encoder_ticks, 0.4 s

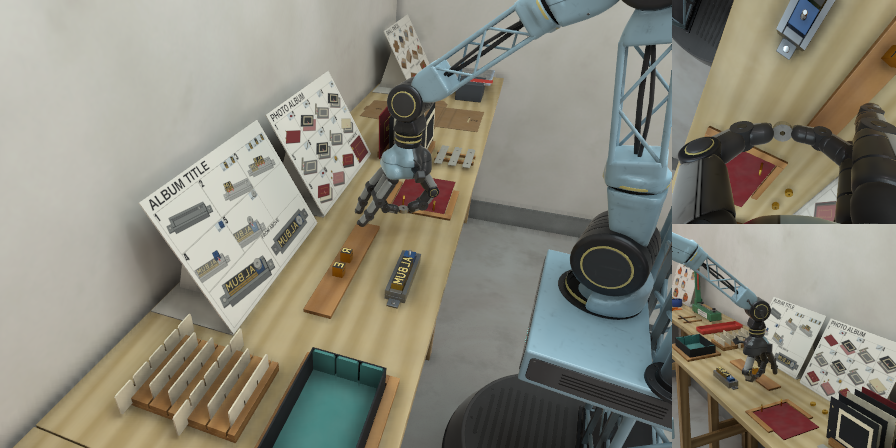R joints 13 4 8 127 0 50 -40, 513 -41 70, -1 1 -100, 82 57 0, 20, tips 0 -25 158, 30 105 172, 0 19 160, -30 100 173. Torso joints 300. Base. Camera 209 931 681, 38 -75 -54, -90 -44 0
2194,2096,2135,3488,2045,2612,1593,20,0,-25,158,30,105,172,0,19,160,-30,100,173,300,0,0,2048

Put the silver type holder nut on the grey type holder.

2186,2074,2174,3513,2052,2617,1153,5,0,-22,156,30,111,168,0,15,158,-30,101,173,300,0,0,2048
